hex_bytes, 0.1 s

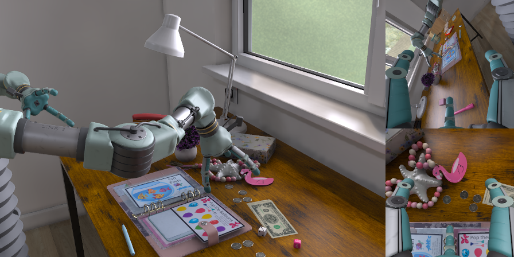R 79 572 1113, 37 91 20, 2 21 -98, 142, tips 0 -82 147, 71 41 147, -71 42 146. L -462 452 1296, 69 27 -67, -72 39 -58, 142, tips 0 82 147, 71 -41 147, -71 -41 147. Camera 630, -2 37 93, 100 5 0

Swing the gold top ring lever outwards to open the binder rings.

7F4801821800800800000800800800800800800800800800800800800800800800000800800800800800800800800800
